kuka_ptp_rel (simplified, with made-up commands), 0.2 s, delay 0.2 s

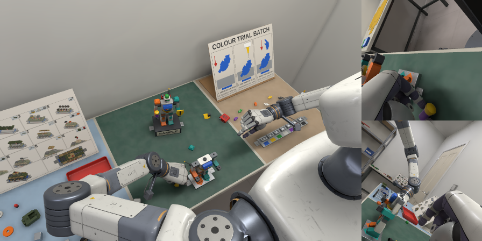R joints 72 68 -122 97 12 55 38, 386 -200 152, 6 71 -70, 6 70 71, 19, tips 15 23 124, 15 71 126, 7 43 74, -10 41 66, -21 39 59. L joints 67 42 -114 99 -69 34 81, 386 103 16, 20 -15 -97, 60 80 0, 8, tips 15 -31 125, 15 -64 126, 6 -44 75, -10 -40 66, -21 -39 60. Torso joints 805. Base. Camera 40 340 960, 51 -34 -79, -50 -87 5

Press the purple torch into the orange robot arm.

R: PTP_REL {A1 0.02, A2 0.02, A3 0.00, A4 0.06, A5 -0.02, A6 -0.05, A7 0.01}
R: GRIP(19.2)
L: GRIP(0.0)
L: SET_thumb({thumb_x 0.1, thumb_y -2.7, thumb_z 0.0})
L: SET_index({index_x 0.4, index_y 4.0, index_z 0.5})
